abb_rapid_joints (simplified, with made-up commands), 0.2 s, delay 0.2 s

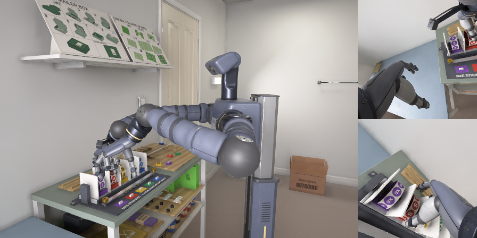R joints 90 -6 -94 64 57 -100 92, 602 49 104, -8 -16 -98, 89 -46 0, 90, tips 15 -5 124, 24 99 125, 7 100 125, -10 41 63, -22 40 57. L joints 88 79 -74 124 72 -76 46, 481 328 193, 0 0 -100, -100 1 0, 90, tips 15 6 124, 24 -99 125, 7 -99 125, -10 -40 66, -21 -39 60. Torso joints 677. Base. Camera 300 1069 492, -2 -99 -16, -100 2 0
T_ROB_R: MoveAbsJ [90.5,-6.1,-94.4,64.2,56.7,-99.8,92.5], v10, fine, tool0;
T_ROB_R: g_MoveTo 89.9;
T_ROB_R: Set_thumb [15.2,-5.5,124.5];
T_ROB_R: Set_index [23.8,99.3,125.5];
T_ROB_R: Set_middle [6.6,99.5,125.2];
T_ROB_R: Set_ring [-9.9,41.4,63.2];
T_ROB_R: Set_little [-22.0,39.7,57.2];
T_ROB_L: MoveAbsJ [88.0,79.3,-73.7,123.9,71.9,-75.6,45.6], v10, fine, tool0;
T_ROB_L: g_MoveTo 90.1;
T_ROB_L: Set_thumb [15.0,6.0,124.4];
T_ROB_L: Set_index [23.9,-99.3,125.3];
T_ROB_L: Set_middle [6.6,-98.9,125.0];
T_ROB_L: Set_ring [-10.1,-40.2,65.8];
T_ROB_L: Set_little [-21.0,-38.8,59.5];
Set_torso [677.4];
Set_base [0.0,0.0,0.0];

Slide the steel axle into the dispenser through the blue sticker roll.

T_ROB_R: MoveAbsJ [91.7,-6.1,-93.3,64.4,57.2,-101.0,91.7], v80, fine, tool0;
T_ROB_R: g_MoveTo 90.3;
T_ROB_R: Set_thumb [15.2,-5.5,124.4];
T_ROB_R: Set_index [23.7,98.8,125.5];
T_ROB_R: Set_middle [6.5,99.7,125.2];
T_ROB_R: Set_ring [-9.9,41.3,65.1];
T_ROB_R: Set_little [-20.9,39.5,59.1];
T_ROB_L: g_MoveTo 90.0;
T_ROB_L: Set_thumb [15.1,5.9,124.4];
T_ROB_L: Set_index [23.8,-99.1,125.3];
T_ROB_L: Set_middle [6.6,-99.1,125.0];
T_ROB_L: Set_ring [-10.1,-40.6,65.3];
T_ROB_L: Set_little [-21.4,-39.0,59.4];
